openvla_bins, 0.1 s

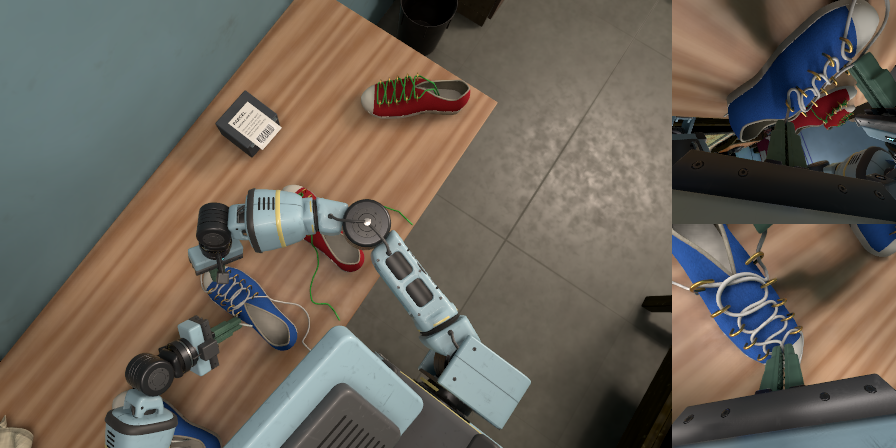R -287 122 1101, -19 58 79, -84 33 -44, 4. L -228 226 1033, 64 -31 70, -13 -95 -30, 1. Base. Camera 1175, 1 -19 -98

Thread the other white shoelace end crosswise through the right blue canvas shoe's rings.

128 128 128 128 128 128 38 128 128 128 128 128 128 0 128 128 128
